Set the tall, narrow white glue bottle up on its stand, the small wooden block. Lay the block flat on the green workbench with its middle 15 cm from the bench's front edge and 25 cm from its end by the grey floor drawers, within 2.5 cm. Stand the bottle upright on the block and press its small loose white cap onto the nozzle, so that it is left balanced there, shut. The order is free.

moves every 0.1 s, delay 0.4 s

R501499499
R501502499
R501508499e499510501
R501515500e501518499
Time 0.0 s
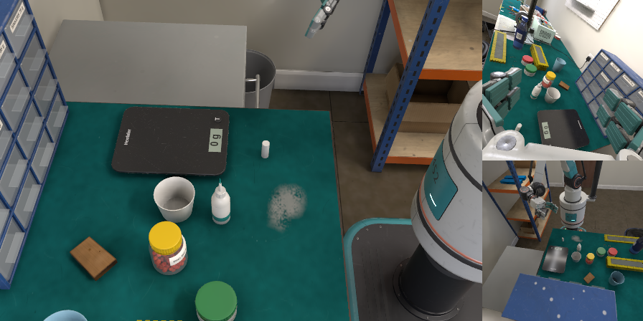C552 R518622421451525417414473543120e601522424

R501519500e501522499
R501516499e500519499
R501510499e500512499
hold
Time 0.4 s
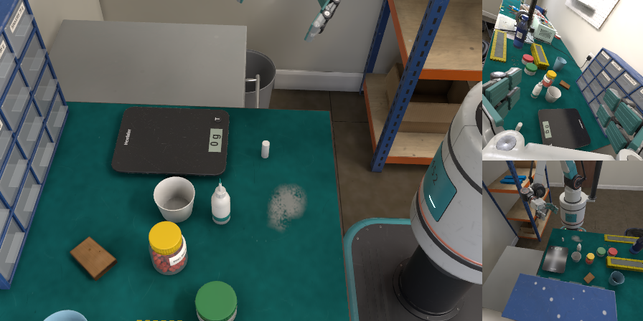C552 R518625421451525417414473543120e601524424

hold
R498500489501498498500
R494501476501497496497
R489503463502495492500
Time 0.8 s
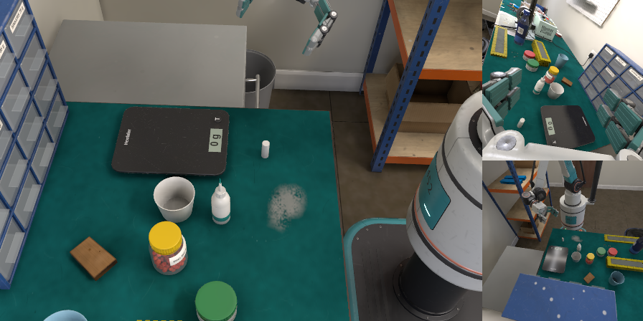C552 R518631421451525417414473543120e602532424

R486505456503495489495
R482508453505496486500
R480510454507497485500
R477512457509499484500
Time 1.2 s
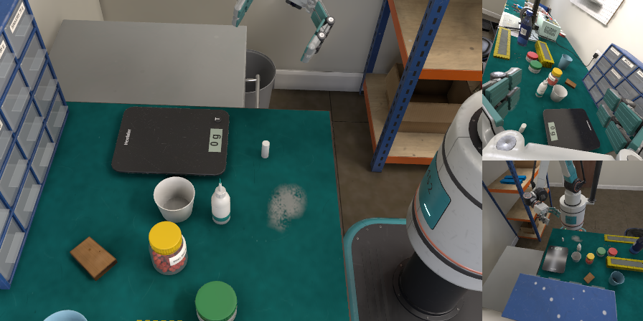C552 R516632414455528415411477540120e601531421

R474513461510501484496
R472513465510504486500
R469513468511506487500
R465512470513507488500
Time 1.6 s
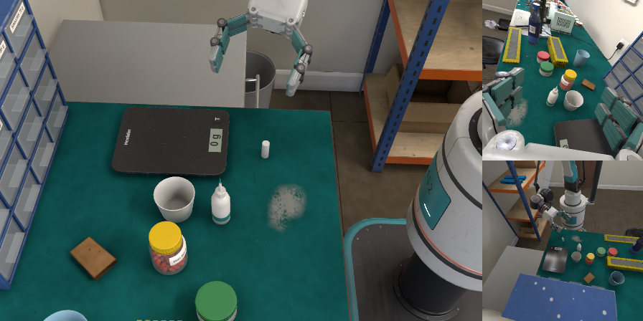C552 R505637392470546417405497532115e598529410

R460511471513508490496
R457508473513510493500
R455505474512510495500
R455501474511510497500
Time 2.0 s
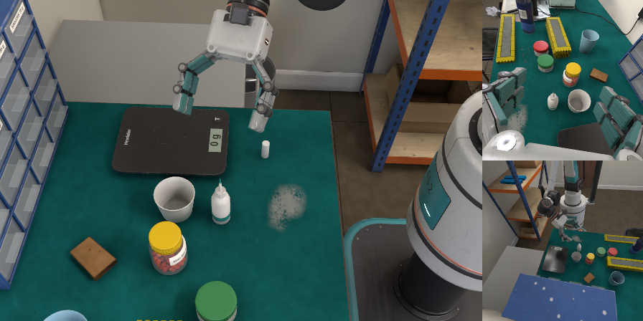C552 R491643377476565428409511539111e594530403

R454499475510510498496
R454498475509509500500
R453499475507508502497
R454506475506508503500
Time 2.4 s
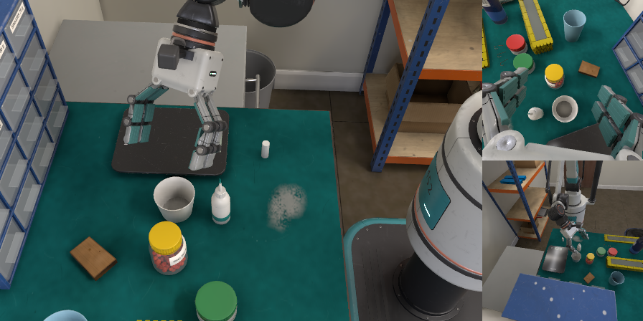C552 R472647365475579445416511553107e586533397

R458516477506508503500
R468529479
R479540483501502502500
R489547490
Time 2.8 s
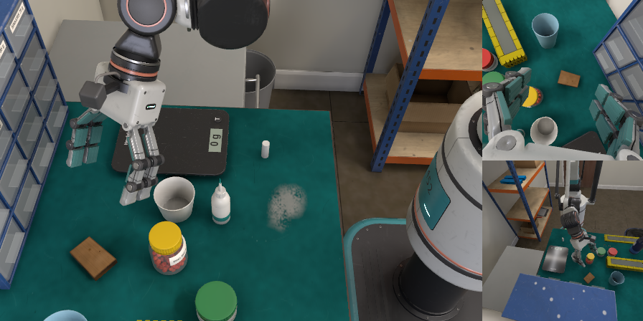C552 R451648353469585458423503564100e576539390

R496549496
R500544501500501500500
R502537503
R503527503
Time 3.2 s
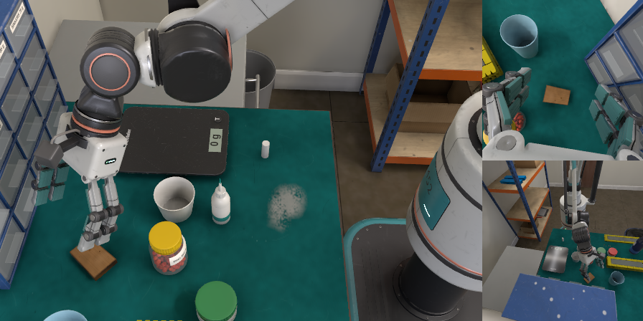C552 R441662346465586462426500567100e565547385

R502518502
R501508501
hold
hold
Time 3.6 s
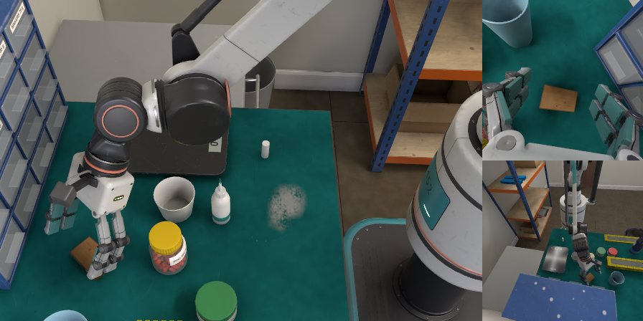C552 R441682345465586462427500568100e554558383

hold
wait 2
R501498501
R501497502
hold
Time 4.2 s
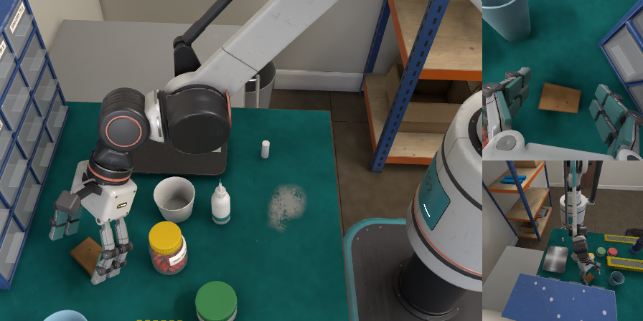C552 R441685345465586463427500568100e553559383

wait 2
R501503501500499500489
R501507501
R500507502
R501505501
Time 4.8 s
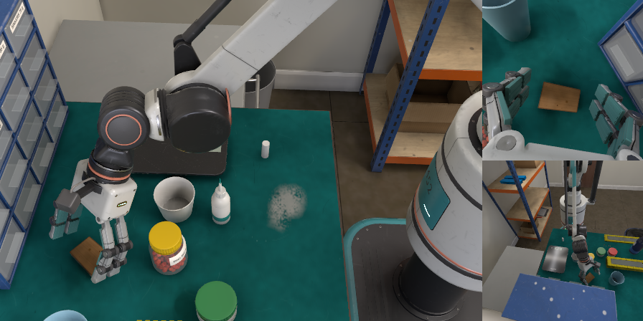C552 R441684346465586463427500568100e553559383

hold
hold
R501498501499500500472
hold
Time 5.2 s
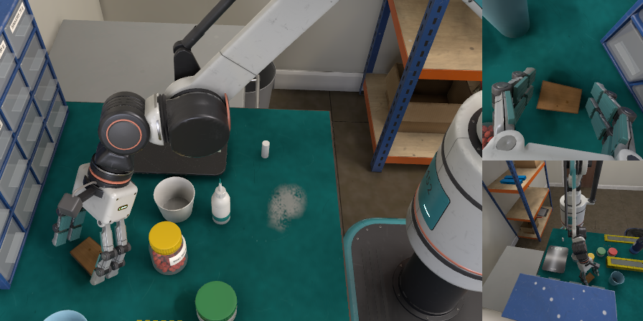C552 R441688346465586462426500568089e552561383

hold
hold
hold
hold
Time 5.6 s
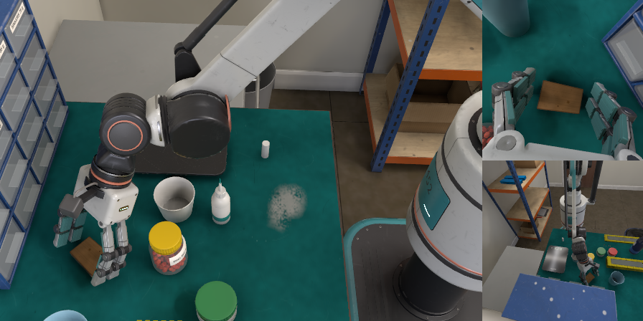C552 R441688346465586462426500568089e552561383

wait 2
R503488502500497500490
R506476503500494500500
R510463504500490500500
R513454504500487500500
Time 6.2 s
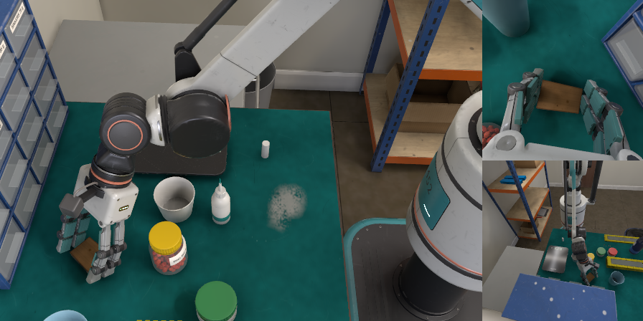C552 R441688346465586462426500568068e551561383

R515450506500486500500
R518451507500485500500
R525456509499484500500
R533462512499483500500
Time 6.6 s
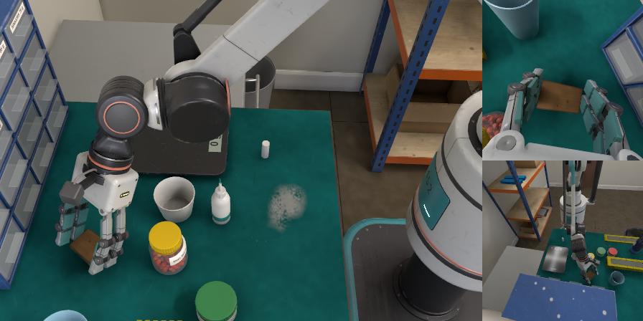C552 R443679347469586459421500561068e556556385

R541471515499483500500
R547481517500483500500
R549490518500484500500
R550497519500484500500
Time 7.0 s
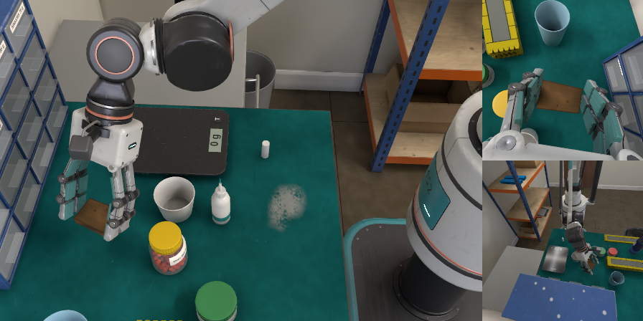C552 R453657350481586453408500538068e570543390

R551499519500485499500
R551499520500485499500
R551499520500485499500
R550501520501485499500
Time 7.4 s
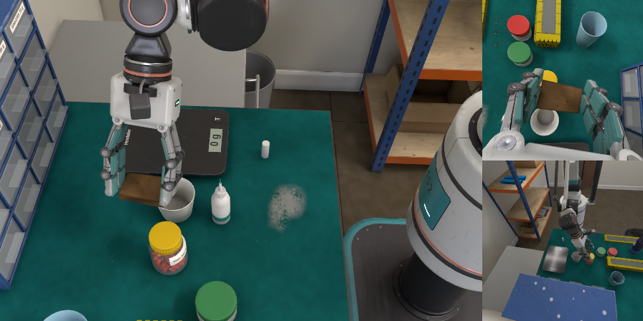C552 R473650357492586449401499514068e581536394

R549506518501484499500
R546514517500484499500
R537527514500489499500
R527538511501494499500
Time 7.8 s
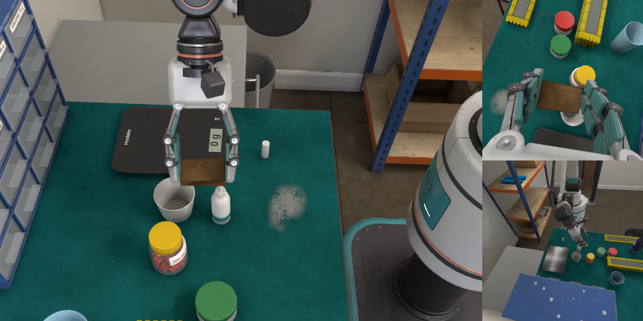C552 R493650364502585448400499495068e589532396

R516546507
R507549504
R502546502
R502539501
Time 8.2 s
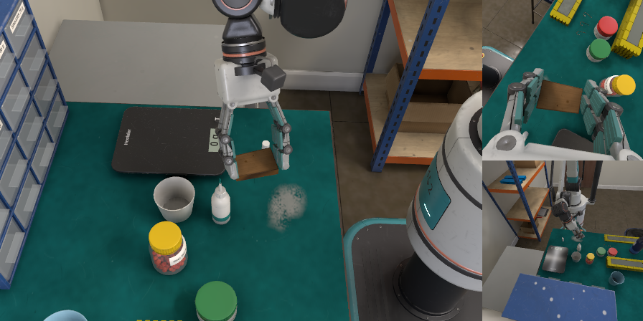C552 R513659372513586450403500474068e590531398

R502529501
R502520501
R501511501
R501504501
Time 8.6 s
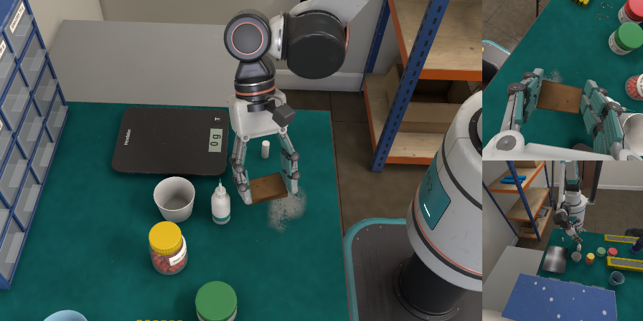C552 R516680373514586450404500473068e574541399

hold
hold
R501499500500500500525
hold
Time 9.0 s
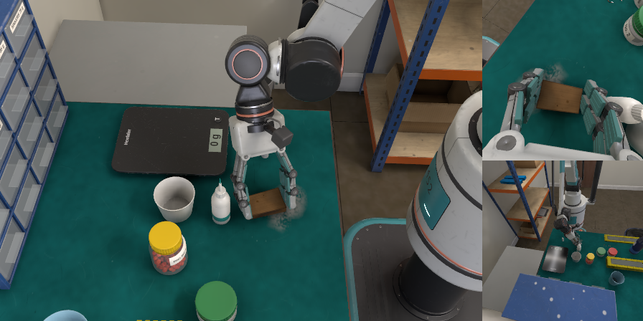C552 R516688373514586451404500473068e569544400

hold
hold
hold
hold
R500497502500504500500
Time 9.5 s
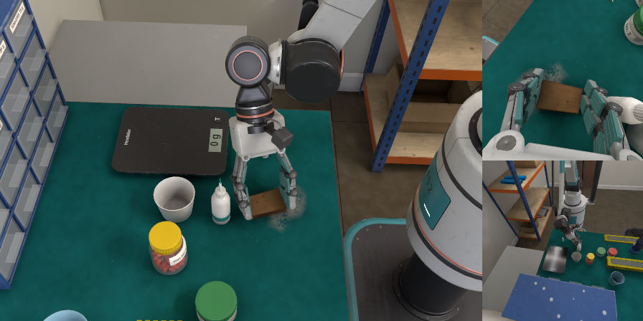C552 R516688373514586451404500473069e568544400

R500493505500512500500
R500490506500517501497
R500490507500518501500
R500490507500519500495
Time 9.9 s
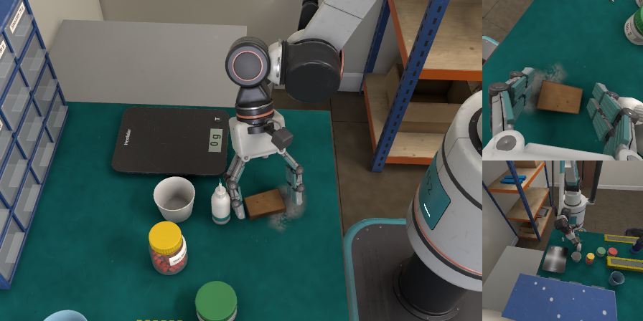C552 R516688373514586451404500472093e568544400

R500490506500518500500
R500490506500518500500
R500490507500518500500
R500490507501518500497
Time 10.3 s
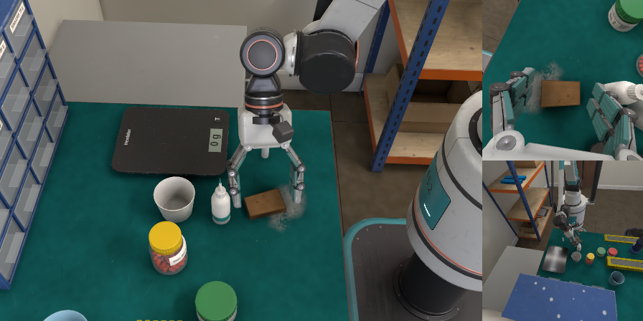C552 R515685376501586449400500498088e575540402

R500490506501519500500
R500490506500519500500
R500490507500518501500
R500490507501518501497
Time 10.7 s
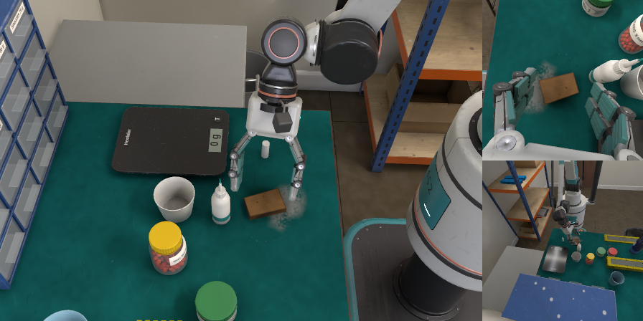C552 R515681378487586451403501526086e583535402

R500490507501518500500
R500490507500518500500
R500490507500518500500
R501492505500514501500
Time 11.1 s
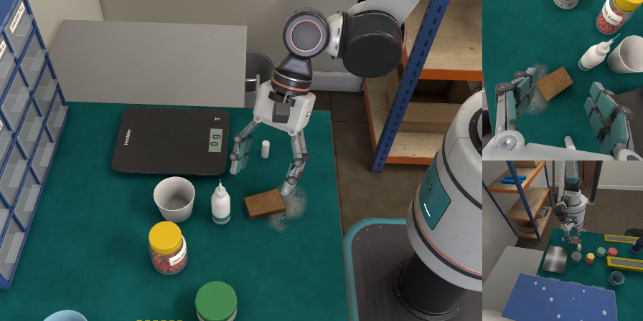C552 R515677381474586457415500552083e591531400

hold
R500499501500501500500
hold
hold
